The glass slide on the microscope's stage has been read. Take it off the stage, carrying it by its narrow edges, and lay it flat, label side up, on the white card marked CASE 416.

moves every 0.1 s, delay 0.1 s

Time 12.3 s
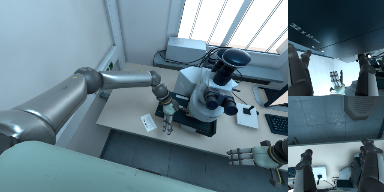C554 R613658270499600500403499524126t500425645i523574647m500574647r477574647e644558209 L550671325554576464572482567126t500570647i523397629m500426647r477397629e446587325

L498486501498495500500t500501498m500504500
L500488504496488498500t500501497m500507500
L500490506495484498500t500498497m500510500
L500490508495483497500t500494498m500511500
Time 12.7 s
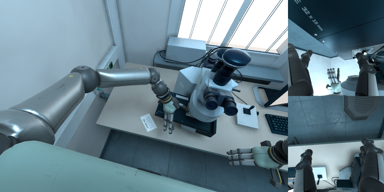C554 R613658270499600500403499524126t500425645i523574647m500574647r477574647e643558209 L549666326555576465568484572120t500566648i523397629m500428647r477397629e442587325

L501490508495483497500t500492499m500511500
L502491508495483497500t500493499m500511500
L502491508496482497500t500494500m500511500
L501491507496482496500t500494500m500511500
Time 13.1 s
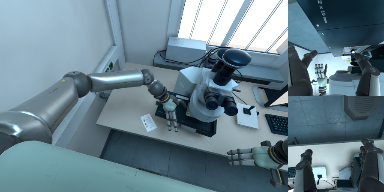C554 R614658270499600500403499524126t500425645i523574647m500574647r477574647e644558209 L551662330567570476544489589099t500559646i523397629m500443647r477397629e434591322

L501490507495483496500t500494500m500511500
L501490507495483497500t500493500m500511500
L501491506496484497500t500492500m500511500
L501493505497487497500t500491500m500512500
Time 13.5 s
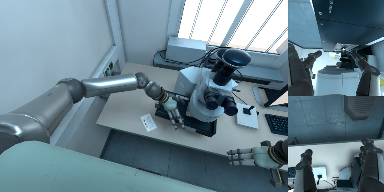C554 R614658270499600500403499524126t500425645i523574647m500574647r477574647e644558209 L553658334574566490518495598080t500554646i523397629m500456647r477397629e428596319

L500495503498492498500t500491500m500512500
Lt500491500m500512500
L499499500t500492499m500512499
Lt500492499m500512499
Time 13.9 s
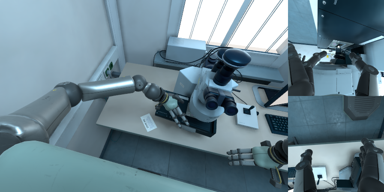C554 R614658270499600500403499524126t500425645i523574647m500574647r477574647e644558209 L553656336577564498505498600058t500545646i523397629m500469647r477397629e425598317

Lt500491500m500506500
Lt500489500m500504500
Lt500488500m500504500
Lt500488500m500504500
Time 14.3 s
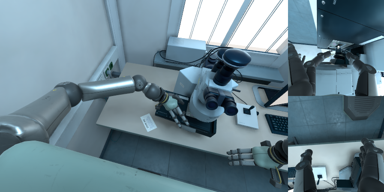C554 R614658270499600500403499524126t500425645i523574647m500574647r477574647e644558209 L553656336577564498505498600039t500535645i523397629m500479647r477397629e425598317

Lt500488500
Lt500496499m500506498r500501501
Lt500499500m500500501r500501500
Lt500499500m500495501r500501500
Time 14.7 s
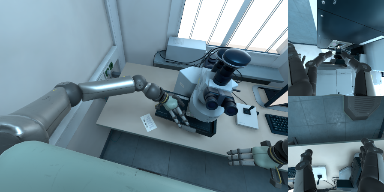C554 R614658270499600500403499524126t500425645i523574647m500574647r477574647e644558209 L553656336577564498505498600024t500524645i523397629m500482646r477397629e425598317

L497500498501502501500t500503500m500490501r500499499
L496501497502505501500t500506500m500489500
L495501496502508501500t500510500m500488500r500499500
L493502496503510502500t500512500m500488500
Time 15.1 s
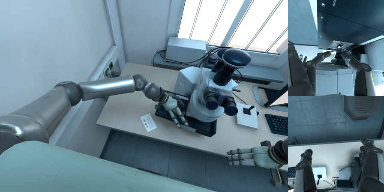C554 R614658270499600500403499524126t500425645i523574647m500574647r477574647e644558209 L553656336576565497507497600028t500524645i523397629m500478647r477398629e426597317

L493502496503510502500t500513500m500488500
L493502496503510502500t500513500m500488500
L493501495503511502500t500513500m500488500
L493502495503512502500t500513500m500488500
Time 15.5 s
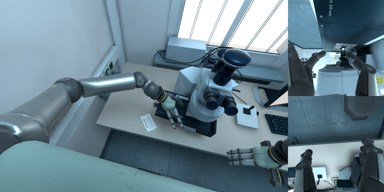C554 R614658270499600500403499524126t500425645i523574647m500574647r477574647e644558209 L550658334573567488523492597058t500538645i523397629m500463647r477397629e427594319

L493502497504512502500t500513500m500488500
L492502497504512503500t500513500m500488500
L492501498504513503500t500513500m500488500
L493501497504513503500t500514500m500488500
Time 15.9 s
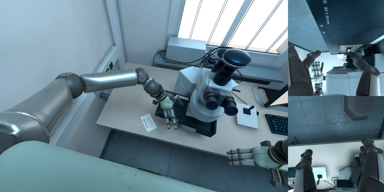C554 R614658270499600500403499524126t500425645i523574647m500574647r477574647e644558209 L548659332569570480539489592082t500550645i523397629m500451647r477397629e429590322

L493502497504514503500t500512500m500488500
L492502498504514503500t500513499m500488499e515484509
L493501498503512502500t500512499m500488499
L495500498503510502500t500507500
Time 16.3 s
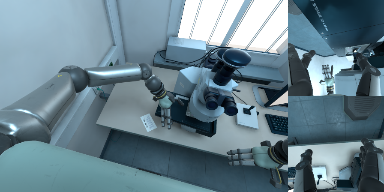C554 R614658270499600500403499524126t500425645i523574647m500574647r477574647e644558209 L544660331559575470559485579115t500567645i523397629m500434647r477397629e434584325

L497500499502506501500
Lt500503500
Lt500502500
hold
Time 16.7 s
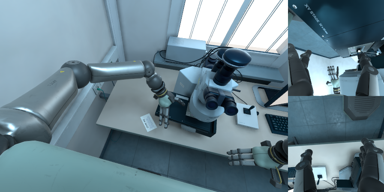C554 R613658270499600500403499524126t500425645i523574647m500574647r477574647e643558209 L543660331555577466567484573126t500575645i523397629m500426646r477397629e437582327

hold
L496508491500503500500
L495517485500505500500
L503518485500504500500
L513514489
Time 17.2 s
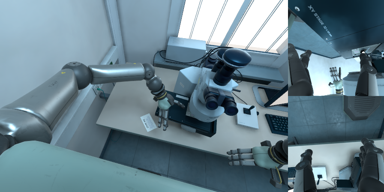C554 R613658270499600500403499524126t500425645i523574647m500574647r477574647e644558209 L542664328553577464570484570126t500576645i523397629m500426646r477397629e438583326

L518513491
L516511494
L509509497
L502509498
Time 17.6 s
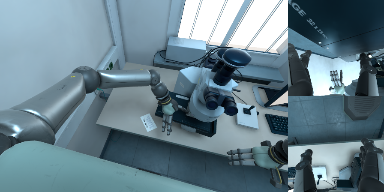C554 R613658270499600500403499524126t500425645i523574647m500574647r477574647e643558209 L549670324553577463571484569126t500576645i523397629m500426646r477397629e445587325

L498506499
hold
Lt500497501
hold
